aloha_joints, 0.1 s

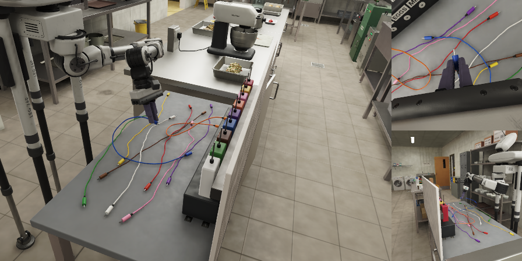R joints -61 89 74 139 96 90 -57, 620 -68 170, 33 -12 -94, -35 -94 -1, 10. Torso joints 667. Base. Camera 1002 -885 717, -22 81 -55, 95 31 9
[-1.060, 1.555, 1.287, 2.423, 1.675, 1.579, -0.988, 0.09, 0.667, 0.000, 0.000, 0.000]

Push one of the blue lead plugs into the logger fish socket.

[-1.096, 1.519, 1.403, 2.355, 1.805, 1.550, -1.035, 0.00, 0.667, 0.000, 0.000, 0.000]
